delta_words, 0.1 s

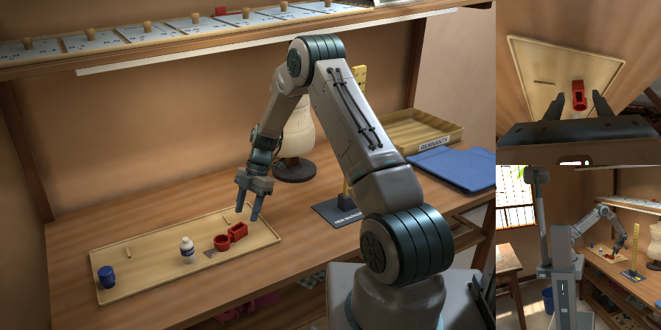R -42 682 949, -28 92 -27, 68 0 -73, 53. Base. Camera 1533, -3 48 87, 100 6 0

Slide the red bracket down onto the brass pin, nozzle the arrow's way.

R left 10 down 29 near 8 cw 1 B500500500
